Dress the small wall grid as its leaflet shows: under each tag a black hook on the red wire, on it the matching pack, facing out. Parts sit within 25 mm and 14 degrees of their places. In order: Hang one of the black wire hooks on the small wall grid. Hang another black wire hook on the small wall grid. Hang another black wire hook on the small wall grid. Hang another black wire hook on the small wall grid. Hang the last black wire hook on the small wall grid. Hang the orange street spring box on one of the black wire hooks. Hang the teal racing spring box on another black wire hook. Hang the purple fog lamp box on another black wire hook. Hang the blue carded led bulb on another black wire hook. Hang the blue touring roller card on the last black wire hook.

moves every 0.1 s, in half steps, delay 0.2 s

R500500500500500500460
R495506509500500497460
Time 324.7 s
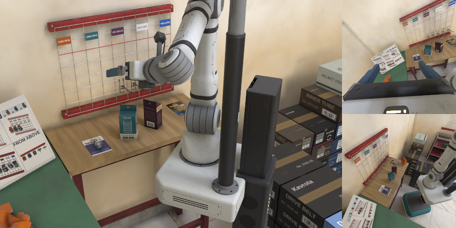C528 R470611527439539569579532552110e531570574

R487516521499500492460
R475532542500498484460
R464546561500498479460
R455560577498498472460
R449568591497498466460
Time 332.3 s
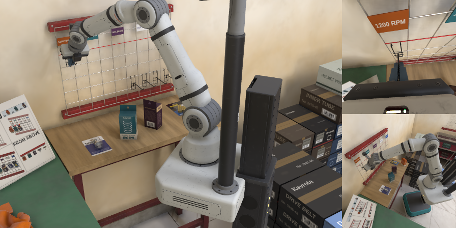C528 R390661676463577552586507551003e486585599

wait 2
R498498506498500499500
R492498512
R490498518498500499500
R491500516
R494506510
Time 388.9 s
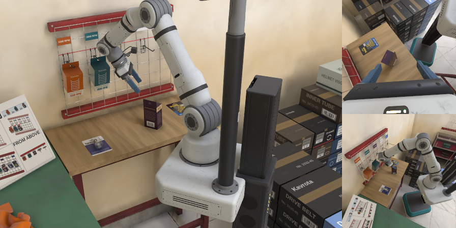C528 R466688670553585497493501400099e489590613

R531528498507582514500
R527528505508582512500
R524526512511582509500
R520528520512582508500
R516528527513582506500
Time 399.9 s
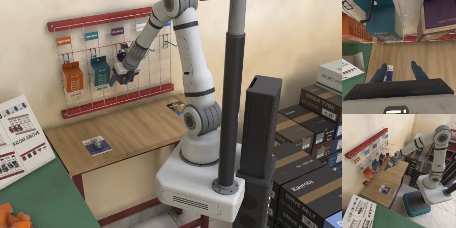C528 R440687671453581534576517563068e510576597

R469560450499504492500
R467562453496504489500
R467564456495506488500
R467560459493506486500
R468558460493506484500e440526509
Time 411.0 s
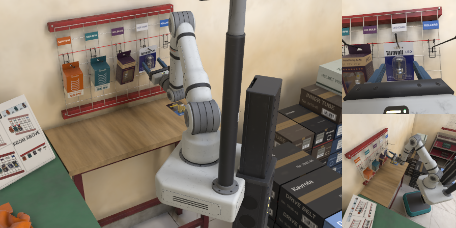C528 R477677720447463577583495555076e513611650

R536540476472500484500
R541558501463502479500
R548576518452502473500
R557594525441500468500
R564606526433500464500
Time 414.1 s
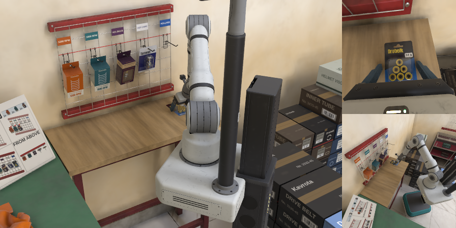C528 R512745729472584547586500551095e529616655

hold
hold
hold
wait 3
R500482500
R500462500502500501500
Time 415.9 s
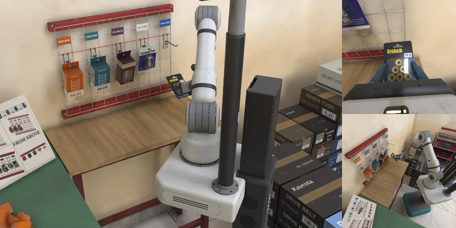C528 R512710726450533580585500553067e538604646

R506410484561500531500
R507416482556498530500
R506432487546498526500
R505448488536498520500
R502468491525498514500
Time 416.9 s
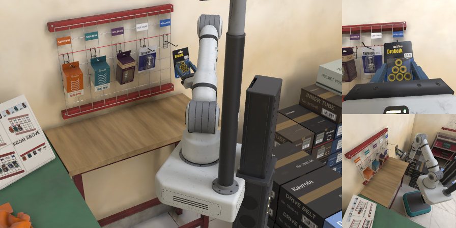C528 R515681721452458577586496551067e541615654

hold
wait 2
R496482505503500500500
R492466509
R490464512
R487472515500498500500
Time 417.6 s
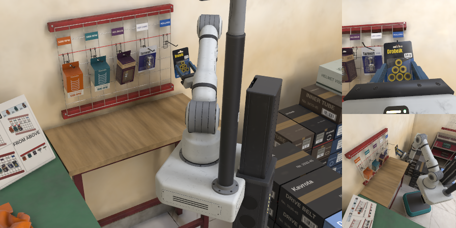C528 R515680721452458577586496551067e541615653

R489486519
R489494519
R489504519
R487510521
R487514521
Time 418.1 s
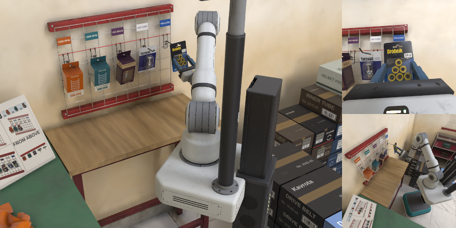C528 R512674725451457576585495552067e538611651

R487512521
R486508525507500504500
R483504533515500507500
R477504539518500510500
R476502540518500510500
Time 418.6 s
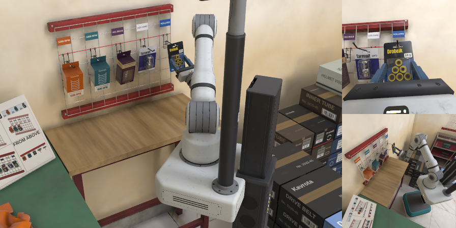C528 R508676731452455575585495552067e535616655

R481502531513500509500
R487502521508500506500
R492502512505500504500
R494502508
hold
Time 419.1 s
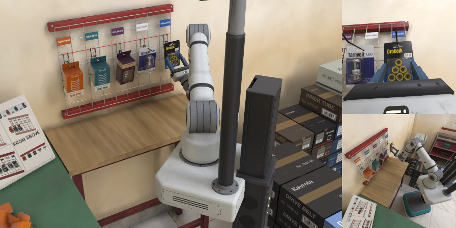C528 R503677740456442568586495551067e530627661

hold
hold
hold
R500500500500500500535
hold
hold
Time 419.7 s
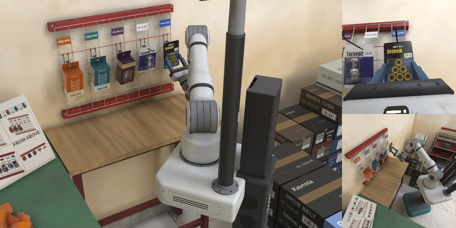C528 R502678741456441568586495552067e529629662

hold
hold
hold
hold
hold
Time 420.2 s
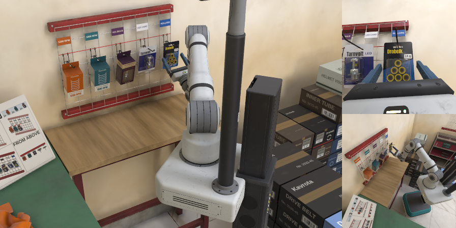C528 R502678741456441568586495552101e529629662

hold
hold
R509506487494500495500
R519514469487500491500
R532520444476500488500
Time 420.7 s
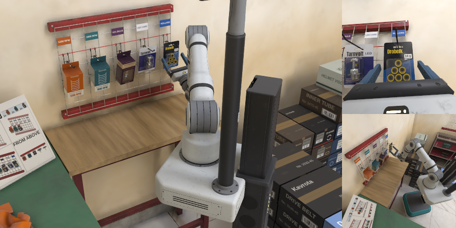C528 R502678741456442568586495552102e529629662

R542524426469500484508
R544518424467498480500
R540510432470498482500
R529506451478500486500
R516504469487500491500
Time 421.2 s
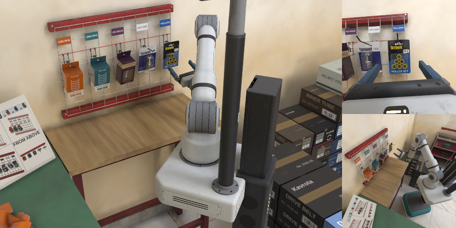C528 R512683725449466579585496553110e538616654

R509502484494498495500
R506500492497498497500
hold
R501500498498500499500
hold
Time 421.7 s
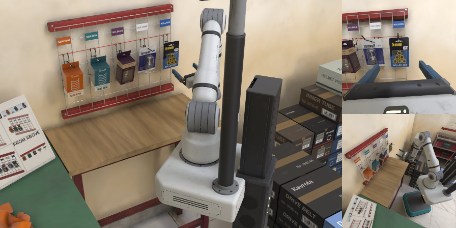C528 R516684718447477582584495553110e543608648

hold
hold
hold
hold
hold
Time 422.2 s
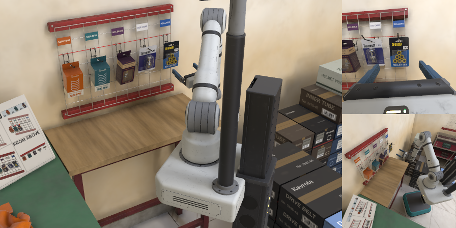C528 R516684718447478582584495553110e544607647

hold
hold
hold
hold
hold
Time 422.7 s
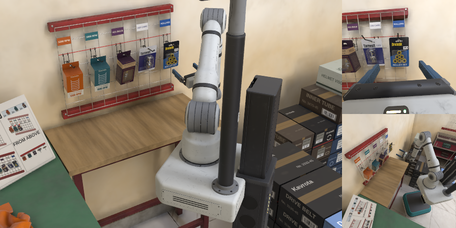C528 R516684718447478582584495553110e544607647

done
